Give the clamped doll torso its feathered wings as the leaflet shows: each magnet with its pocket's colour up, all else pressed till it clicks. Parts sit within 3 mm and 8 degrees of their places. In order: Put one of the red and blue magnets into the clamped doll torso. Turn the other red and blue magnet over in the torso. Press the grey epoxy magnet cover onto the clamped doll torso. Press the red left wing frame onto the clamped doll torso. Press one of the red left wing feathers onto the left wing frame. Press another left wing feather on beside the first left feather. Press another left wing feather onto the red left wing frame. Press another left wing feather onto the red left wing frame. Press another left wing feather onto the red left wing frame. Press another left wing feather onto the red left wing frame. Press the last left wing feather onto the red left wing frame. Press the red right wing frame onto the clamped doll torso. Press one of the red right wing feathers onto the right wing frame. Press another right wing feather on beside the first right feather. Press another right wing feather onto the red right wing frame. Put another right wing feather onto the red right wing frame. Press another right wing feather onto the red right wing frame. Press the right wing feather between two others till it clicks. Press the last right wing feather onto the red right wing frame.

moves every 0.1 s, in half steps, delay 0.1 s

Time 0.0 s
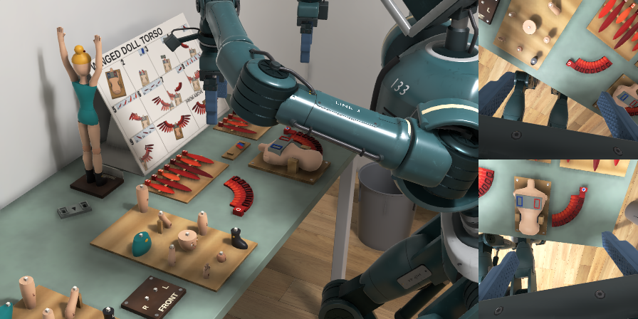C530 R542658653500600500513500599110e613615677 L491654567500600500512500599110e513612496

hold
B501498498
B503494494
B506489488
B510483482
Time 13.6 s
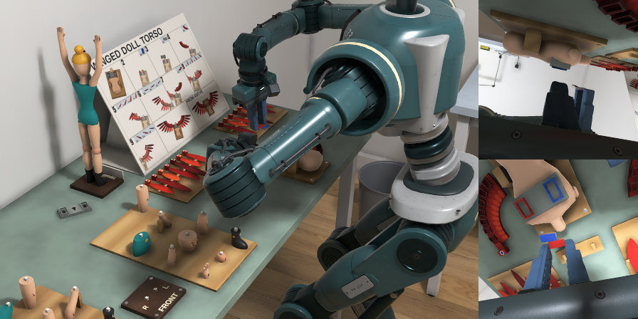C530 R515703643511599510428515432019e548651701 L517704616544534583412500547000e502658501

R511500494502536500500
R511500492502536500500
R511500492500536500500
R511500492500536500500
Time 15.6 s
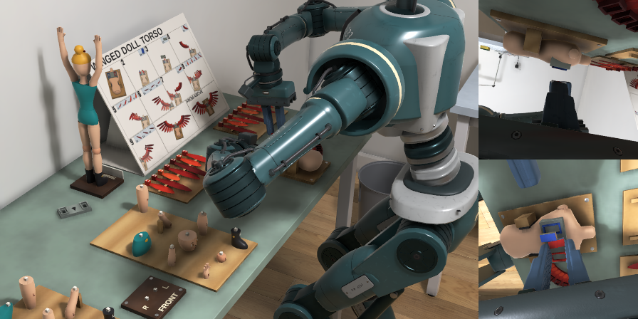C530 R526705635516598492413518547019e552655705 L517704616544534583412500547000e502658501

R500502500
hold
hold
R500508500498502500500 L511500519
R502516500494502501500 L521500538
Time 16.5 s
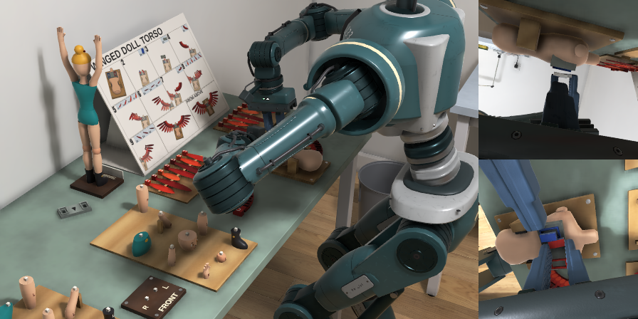C530 R526709635516598490414519547019e554658706 L523705626544534583412500547000e496661510

R500500500 L506514511
L501514504
L500510500
L500510498
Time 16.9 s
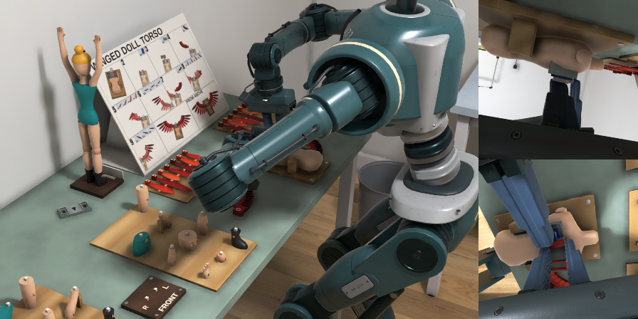C530 R526710635515598490414518547019e554658706 L525707630544534583412500547000e495664514

hold
hold
R503500504
R505498507
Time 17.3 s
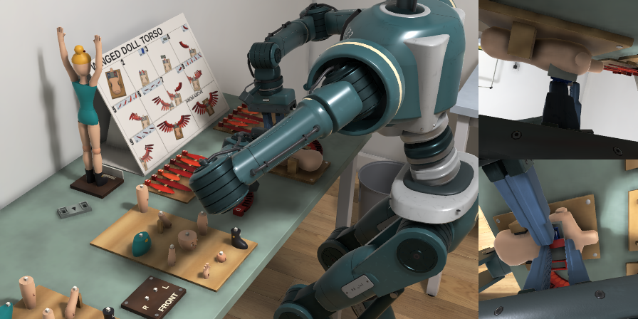C530 R526709635515598490414519547019e554658706 L525708630544534583412500547000e495664513

R508496513
R511494519
R511494521503500504500e513486518
R513494520505500507500
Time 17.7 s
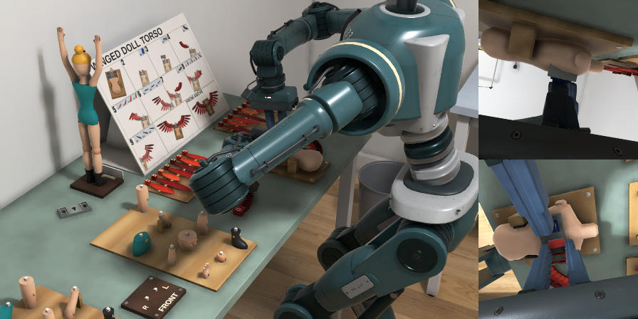C530 R528709638515598490414519547019e556657709 L525708630544534583412500547000e495664513

R517494522510500511500
R520496526512500513500
R519498524510498511500
R517496522507498509500 L500502500
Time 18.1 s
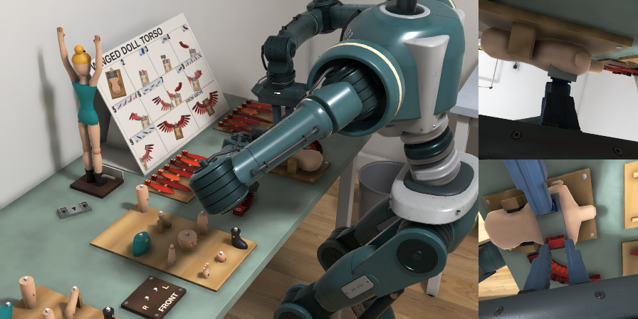C530 R531708643508600496413509548019e559654713 L525708630544534583412500547000e495665513

R512496517507498507500 L500492498
R508498511505500505500 L497478494
R505500505503500504500 L489472479
L481476462
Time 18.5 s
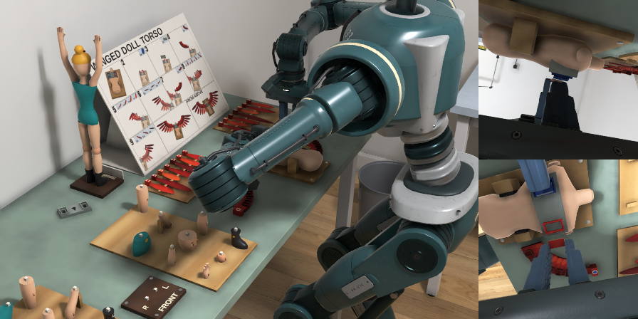C530 R534707646502600501412501547019e562653715 L525707629544534583412500547000e495663513

L474476453
L473476449
L478480459
L486486472
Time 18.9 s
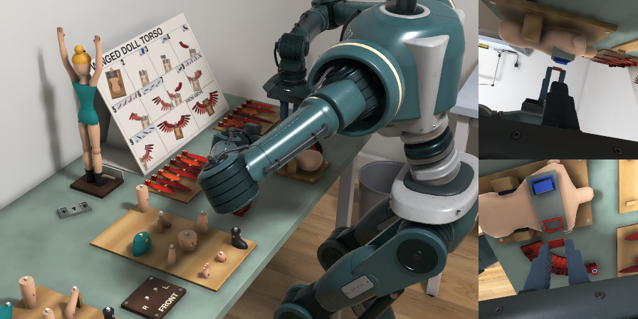C530 R534707647501600501412500547019e562653715 L519700619544534583412500547000e500657503

L492494485
hold
hold
hold
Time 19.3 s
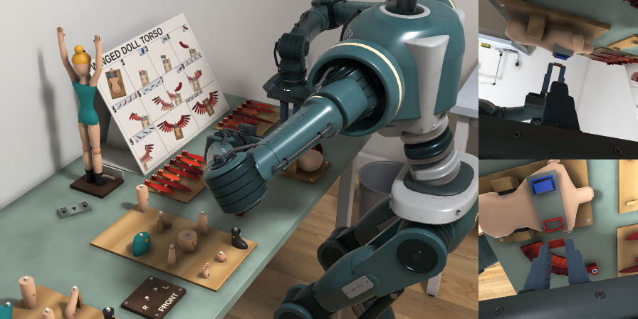C530 R534707647501600501412500547019e562653715 L517698615544534583412500547000e503654499

R497504492
R492506487
R492506487
R492506489
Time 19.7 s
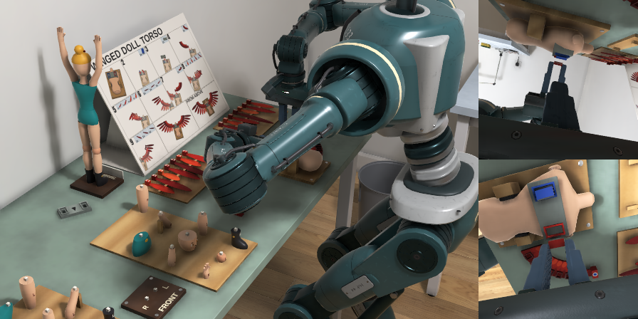C530 R533708645501600501412500547019e561654714 L517698615544534583412500547000e503655499

R495506491
R497504492
hold
hold
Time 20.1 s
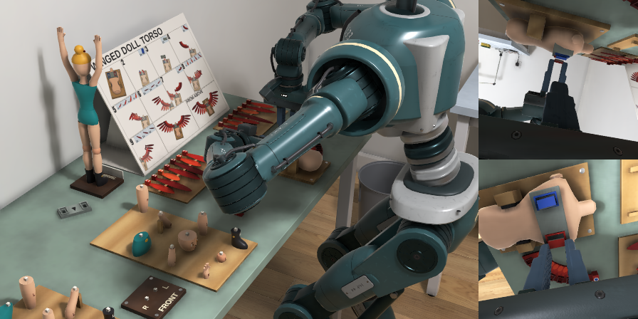C530 R532709643501600501412500547019e559654712 L517698615544534583412500547000e503655499

R498502500
R498504500
R500506500
R500506500
R500504500
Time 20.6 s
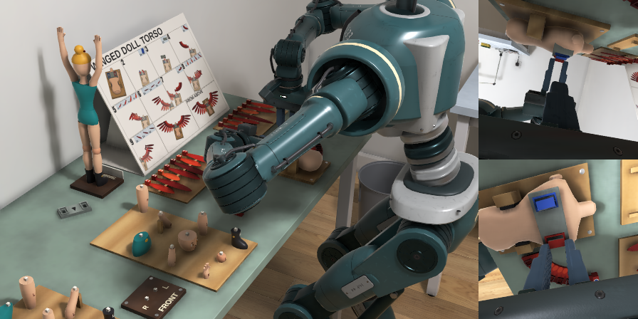C530 R532710643501600501412500547019e559655712 L517698615544534583412500547000e503655499

hold
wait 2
R498502498
R497502496
hold
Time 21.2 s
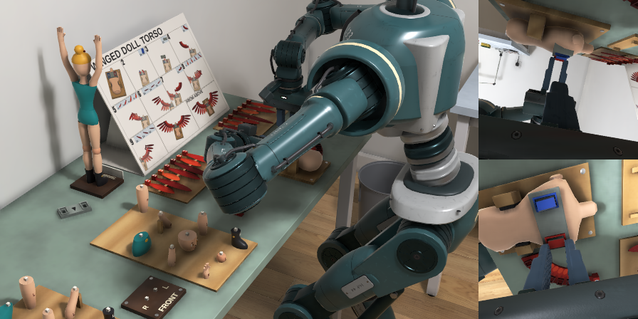C530 R532710643501600501412500547019e559655712 L517698615544534583412500547000e503655499

hold
hold
R497502496
hold
hold
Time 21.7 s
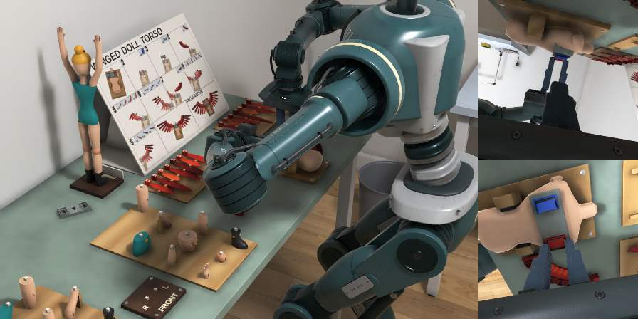C530 R532710642501600501412500547019e558655711 L517698615544534583412500547000e503655499

hold
hold
R500502498498500500508
hold
hold
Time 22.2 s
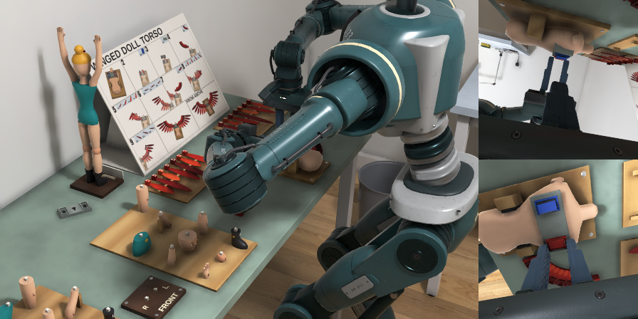C530 R532710642501600501412501547027e558655711 L517698615544534583412500547000e503655499

hold
R497496496
R495490493
R492488483
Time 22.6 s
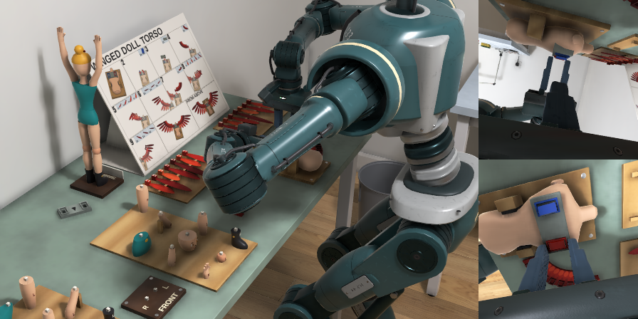C530 R532710642501600501412501547027e558655711 L517698615544534583412500547000e503655499

R484494472
R481498464
R481500464
R486504472
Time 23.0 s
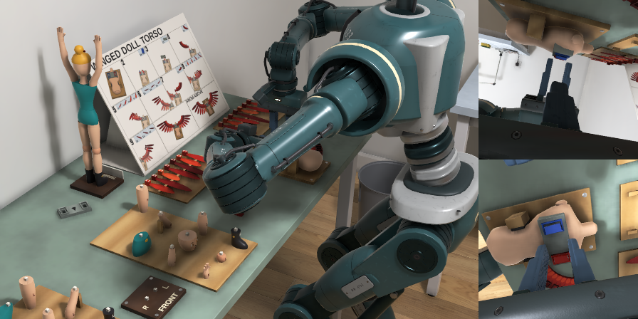C530 R528708635501600501412501547027e553655706 L517698615544534583412500547000e503655499

R492510483
R495512493
R497506496
R500500498500500500500
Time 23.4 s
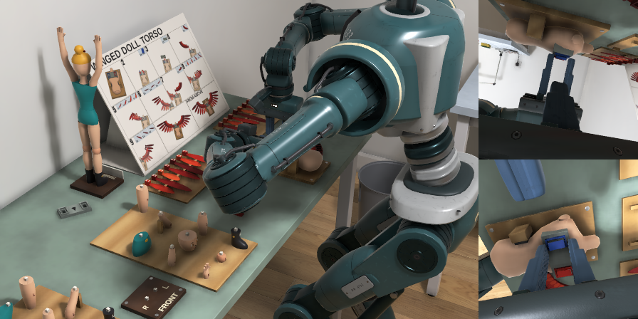C530 R526710632501600501412501547027e550656702 L517698615544534583412500547000e503655499

R500500500
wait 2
R502498500
hold
R500498500
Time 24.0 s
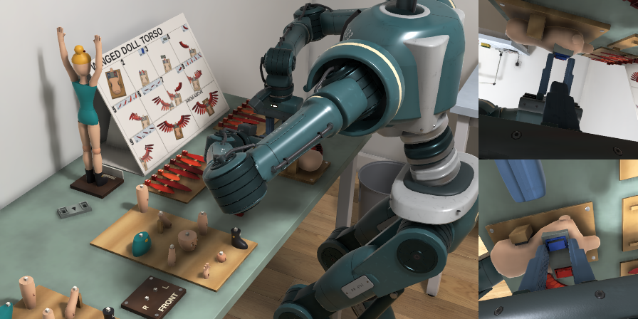C530 R526710631501600501412501547027e550656702 L517698615544534583412500547000e503655499

hold
hold
R500500500500500500497
hold
R500500500500500500497
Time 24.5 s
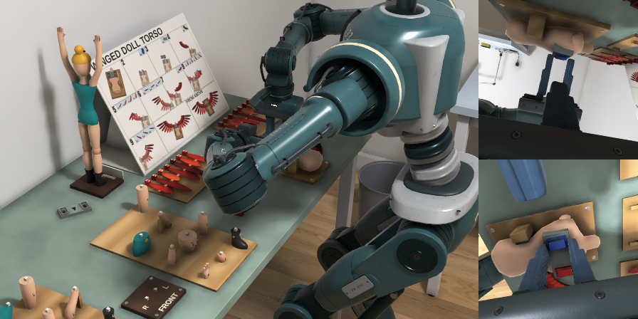C530 R526710631501600501412501547024e550656702 L517698615544534583412500547000e503655499

hold
R500500500500500500497
hold
R500500500500500500497
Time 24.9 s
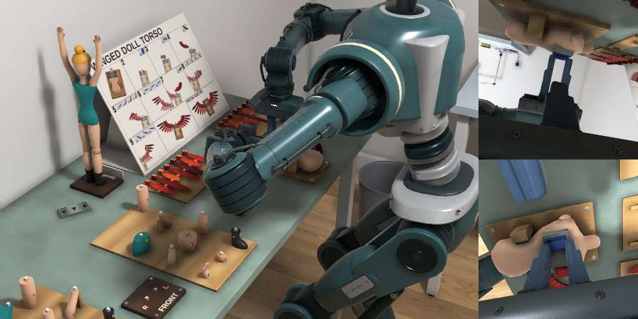C530 R526710631501600501412501547019e550656702 L517698615544534583412500547000e503655499

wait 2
R500500498
hold
R498500498
R498500498
hold
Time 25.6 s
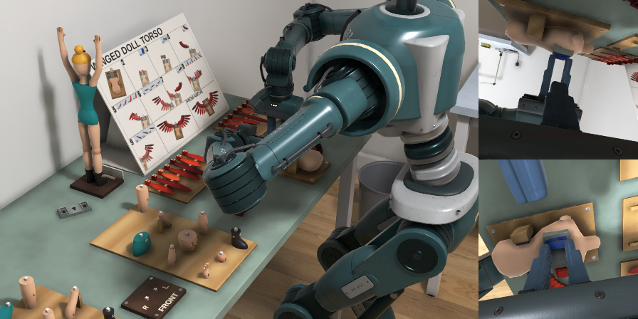C530 R526710631501600501412501547019e549656702 L517698615544534583412500547000e503655499

R500500498
hold
hold
R500500500500500500508 L488502498498498502540
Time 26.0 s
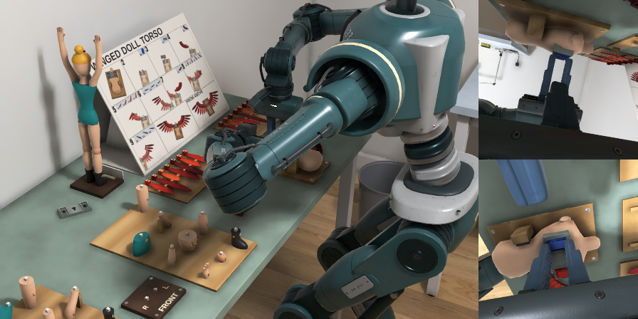C530 R526710631501600501412501547019e549656701 L517698615544534583412500547000e503655499

L475504493494494503540
L464506489492490503540
L454508488491488505540
L442510486487486506540
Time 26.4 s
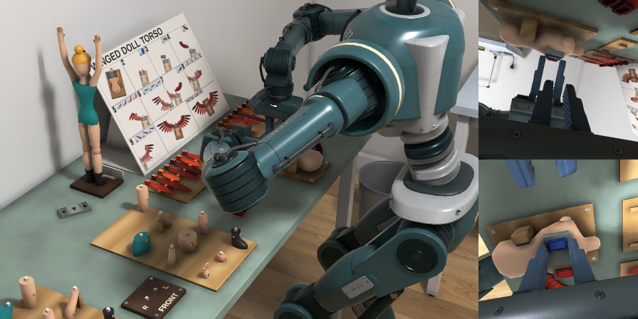C530 R526710631501600501412501547027e549656701 L513699614541537583410500544015e503653498

R500498500 L431512481483482506540
R500484500 L422516478481480507540
R500468502500502500500 L412516476479476507538
R503452508500504500500 L405516472477474507500
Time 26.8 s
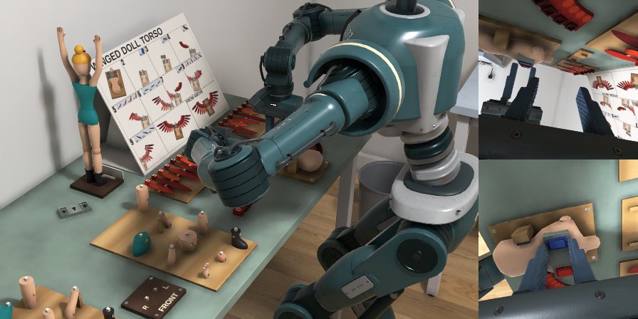C530 R526708631501600501412501547027e549656701 L497702610527550582405500531055e504649497

R504440514500508500500 L403518471476474505500e491480505
R505426520500512500500 L403518471476476503500e487486510
R507418525500514500500e509448521 L401516471474476503500
R510418527500516500500e514428526 L403518469474474501500
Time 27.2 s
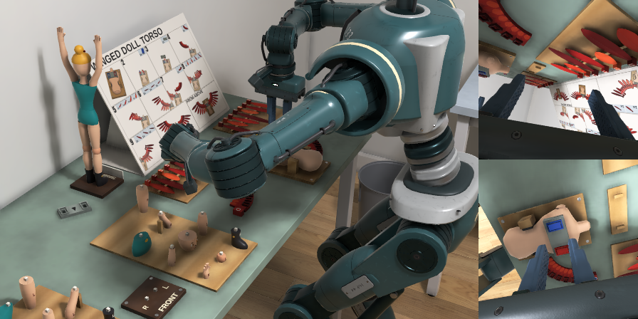C530 R527695634501600501415501553027e549649704 L476705603509564576401500512084e502646498

R510426527500516500500e515430524 L403516469476474501500e487498510
R510444531500518498500e521456523 L405516468476474499500e475498526
R511464537500522498500 L403514469474474500500
R512484545500526500500 L403514469473474498500
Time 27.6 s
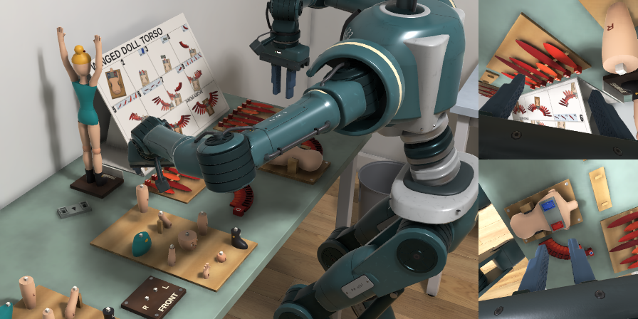C530 R529679640501600500423501563027e553636710 L454709596496578563400501492084e498646503

R515496552500530500500 L405516466475474495500
R518504556500534500500 L409516468475476495500
R518504558502536500500 L411514470477476495500
R516504560502536500500 L417514471479478495500
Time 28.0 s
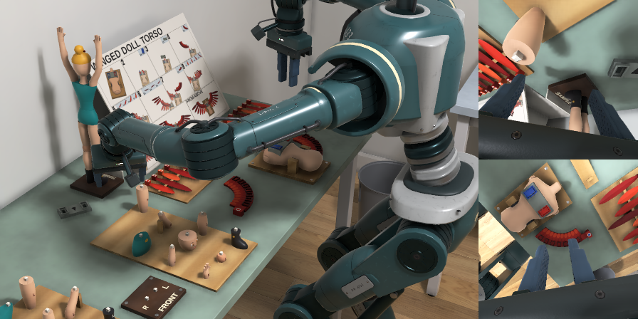C530 R532677651501600500439501579027e563635718 L433712589488589545404501473084e491645512

R518504560500534500500 L426514474481480494500
R518504560500534500500 L437514478483482494500
R518502558500534500500 L447514483487486496500
R515502554500532500500 L460516485490490497500
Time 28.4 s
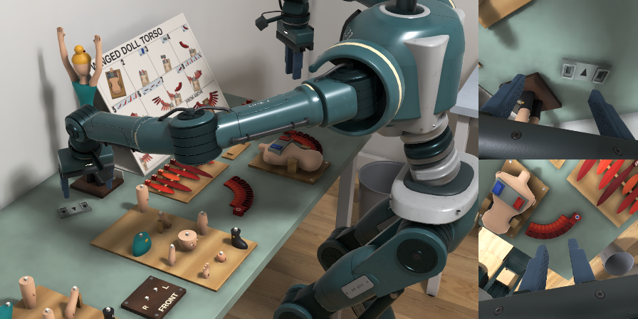C530 R536678663501600500460501592027e577636726 L418714584486594531409500459084e484646525

R514504547500528500500 L472518490492492497500
R513502539500524500500 L483522494
R510502533502520500500 L492524497498498500500
R507502525502514500500 L498516498
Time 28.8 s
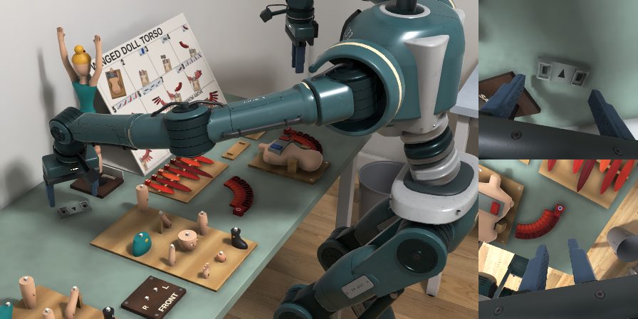C530 R540678676500600499484501599027e589637730 L410719580487597523412500452084e481648534

R504502516500510500500 L500506500
R501500508
hold
hold
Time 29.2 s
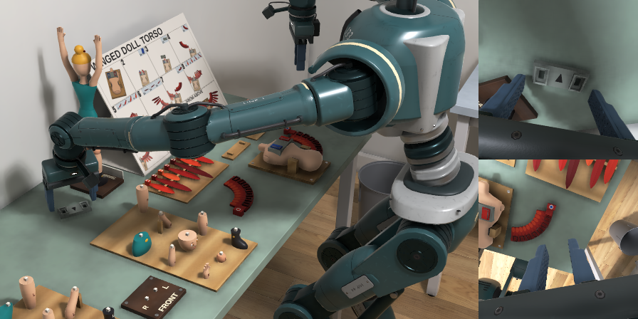C530 R541679679500600500493500600027e593638731 L409721580487597523412500452084e481649535

L502506498
L503512494
L503514494498498500500
L502512498
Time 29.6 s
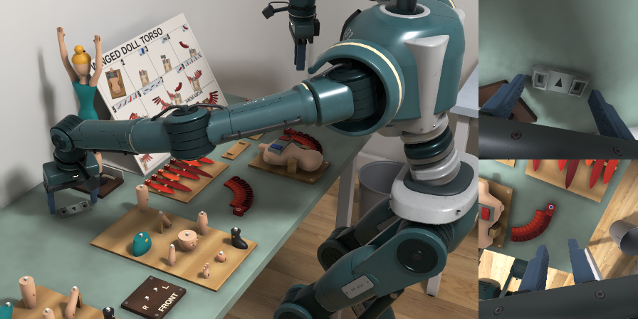C530 R541679680500600500493500600027e593638731 L410723579487597522413499452084e481650534

L500508500500500500500
hold
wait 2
L502500500500500500496
hold
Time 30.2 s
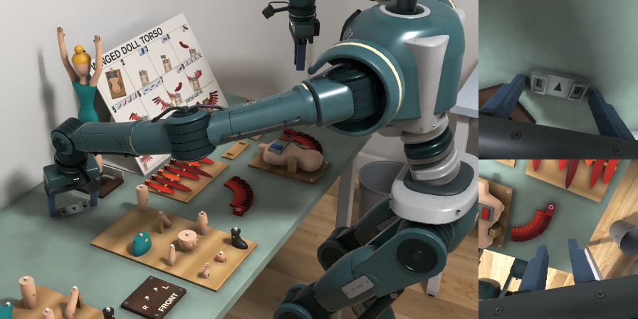C530 R541679679500600500493500600027e593638731 L410724579487597522413499451084e482651534

hold
L498500500500500500496
hold
L500500500500500500496
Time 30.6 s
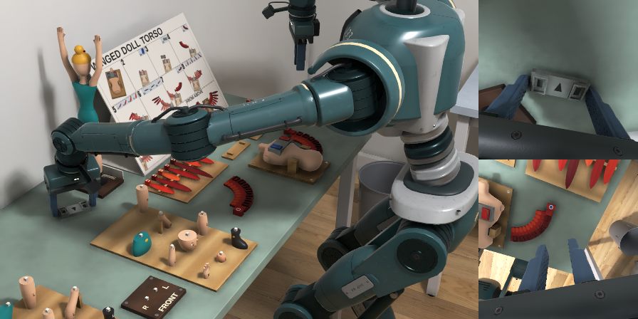C530 R541679679500600500493500600027e593638731 L410724579487597522413499451076e482651534

hold
L500500500500500500496
hold
L500500500500500500496
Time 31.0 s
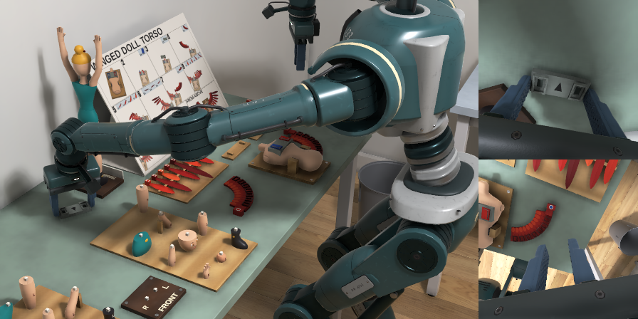C530 R541679679500600500493500600027e593638731 L410724579487597522413499451070e482651534

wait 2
L500492500
L500476500
L502462498
L502454498
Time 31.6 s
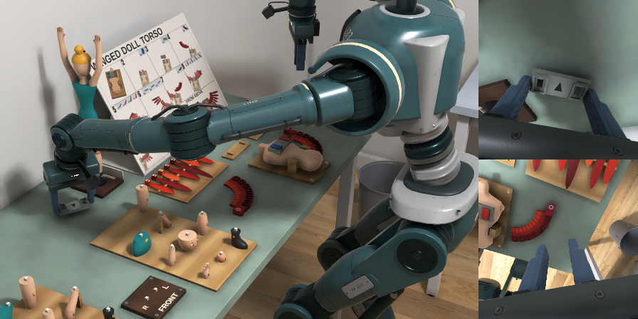C530 R541679679500600500493500600027e593638731 L410720579487597522413499451070e482649533

L505456489
L509462477
L517466459
L521466445
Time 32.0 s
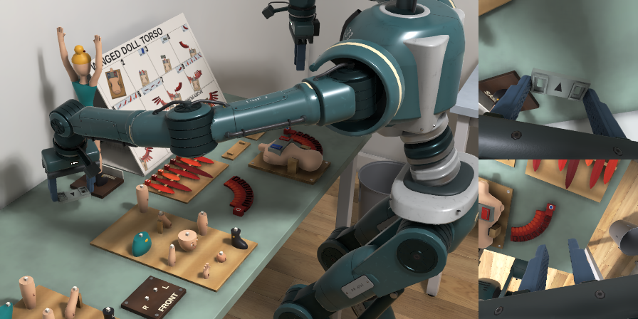C530 R541679680500600500493500600027e593638731 L412711575487597522413499451070e483645528

L526466438
L530466437500502498500
L533468447500506498500
L535474463500510500500
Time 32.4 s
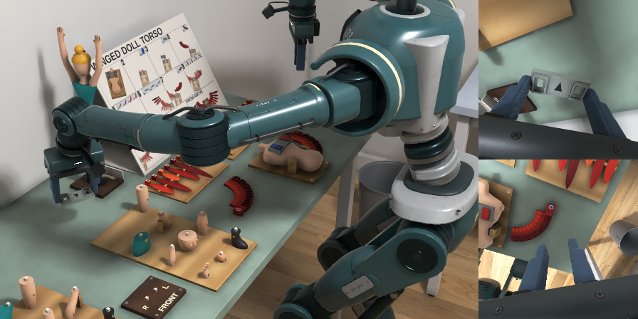C530 R541679679500600500493500600027e593638731 L417705564487597522413499452070e489641515

L538482481500516500500
L540488497500522500500
L542494514500526500500e512490482
L546498528500528498500
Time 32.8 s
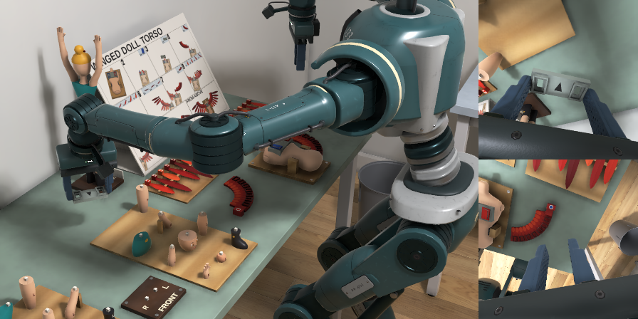C530 R541679679500600500493500600027e593638731 L426700559490597524406499465070e494640506

L549500536500532498500
L554502539500536500500
L556502541500536500500
L556502541500536498500
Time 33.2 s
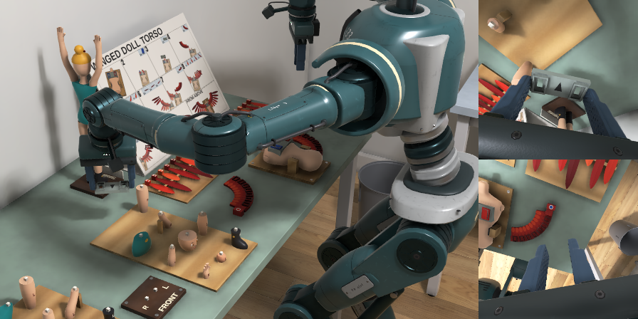C530 R541679679500600500493500600027e593637731 L437700567496597525401499490070e496639504

L554504541502536498500
L554504541502536500500
L554502539500536500500
L554500539500536500500
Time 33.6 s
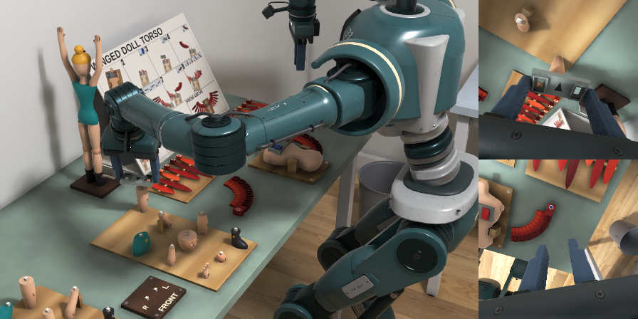C530 R541679679500600500493500600027e593637731 L450701576504597525402499518070e496639505

L554502541500536500500
L554502539500536498500
L554502539500536498500e486494516
L554502539502536500500
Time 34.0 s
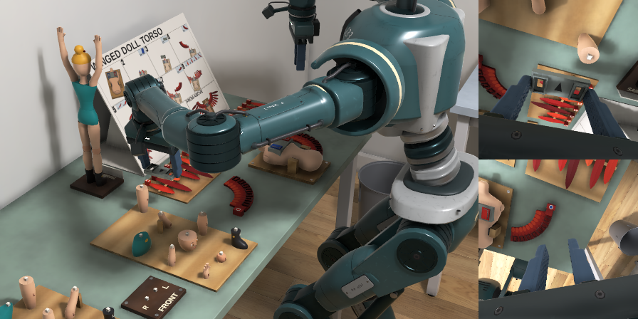C530 R541679679500600500493500600027e593637731 L462701585511597523410500545070e493640507

L554502539502536500500
L554502539500536500500
L553502537500536500500
L553502537500536500500
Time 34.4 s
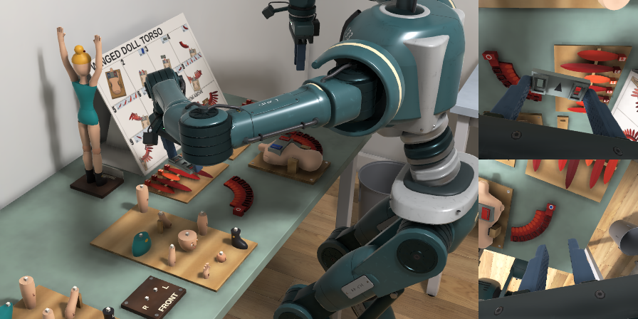C530 R541679679500600500493500600027e593638731 L474701594517597520426499568070e490640512

L553502537500536500500
L552502539500536498500
L552502539500536498500
L553502537500536500500
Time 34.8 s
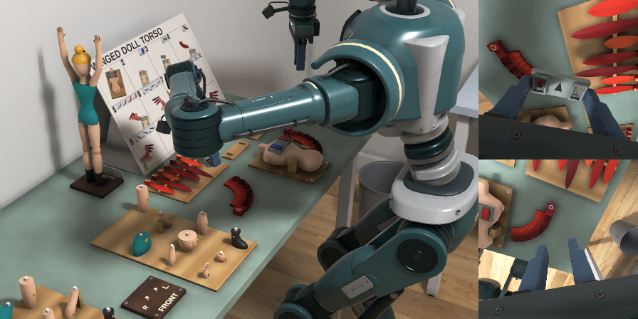C530 R541679679500600500493500600027e593638731 L486702603522597514448500586070e486641520

L553502537500536500500
L551502537500536500500e481496555
L551502537502536500500
L551502537502536500500
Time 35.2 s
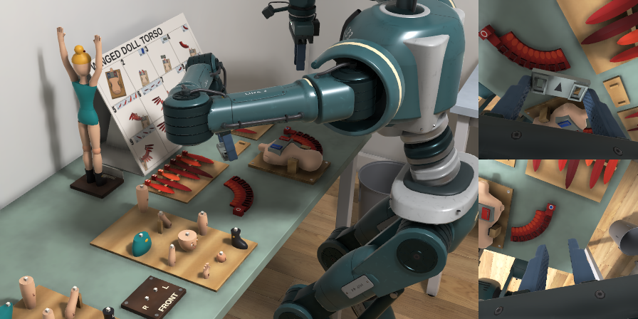C530 R541679679500600500493500600027e593637731 L497703611525597507474500597070e481641532

L551502537500536500500
L551502537500534500500
L551502537500534498500
L551502537500536498500
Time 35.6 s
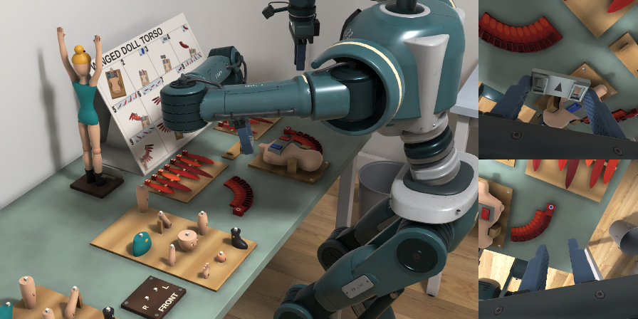C530 R541679679500600500493500600027e593637731 L509703620526597500502500600070e479642545

L549502538500536500500
L547502536500534500500
L543502533502532500500
L538500529502528500500
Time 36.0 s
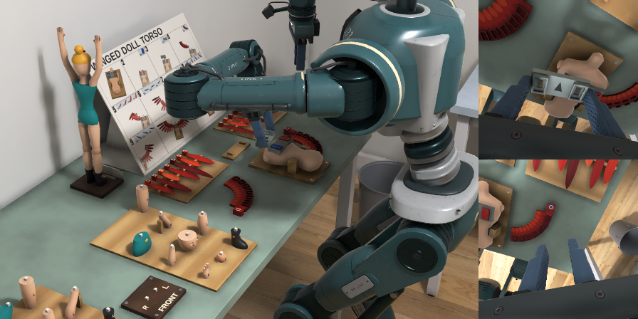C530 R541679680500600500493500600027e593637731 L520704628525596492529500596070e478643561

L531502524500522500500e509494551
L527504521500518500500e508492541
L518506516500514500500e508504531
L511512509500508500500
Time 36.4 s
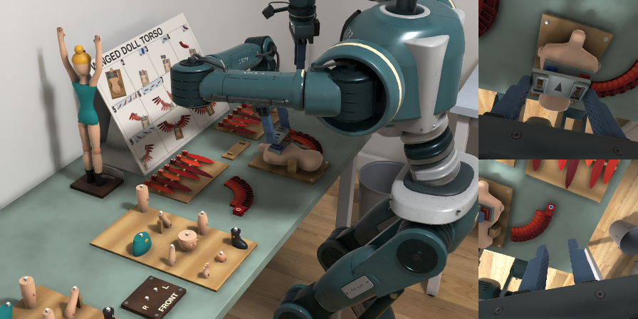C530 R541679680500600500493500600027e593638731 L526704633524597489543500590070e480643572

L507512505502504500500
hold
hold
hold
L498504502494500499490
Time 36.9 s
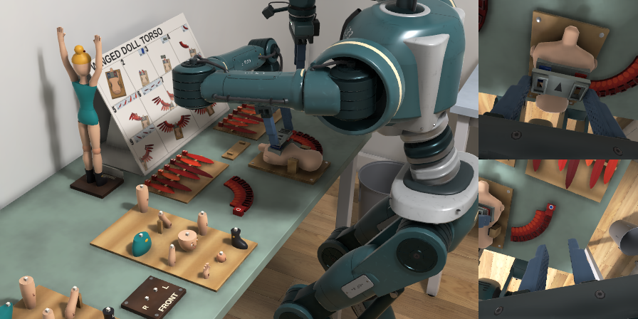C530 R541679679500600500493500600027e593637731 L528706635523597488547499588070e481644575

L497506506489500495500
L499508508489500495500
L499508506492500497500
L498508502
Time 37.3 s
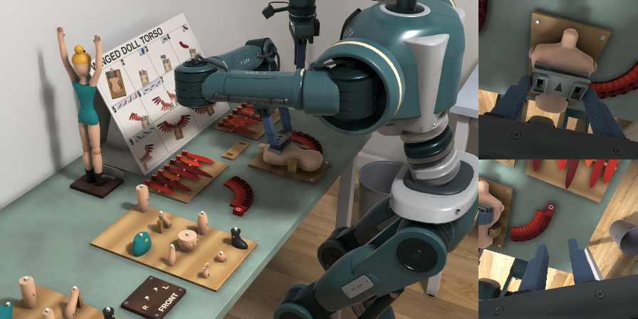C530 R541679680500600500493500600027e593637731 L528707636526595483547503588070e482645578

L498508500
hold
L498504498
L497504496
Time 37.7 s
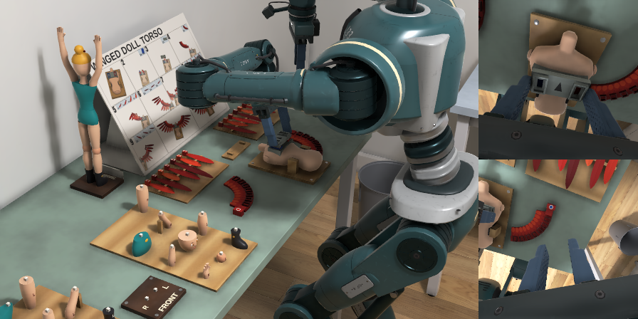C530 R541679679500600500493500600027e593637731 L528708636527595481547505588070e482646578

L497504496502500500500
L497506496504500499500
L497506496506500497500
L499506496504500497500
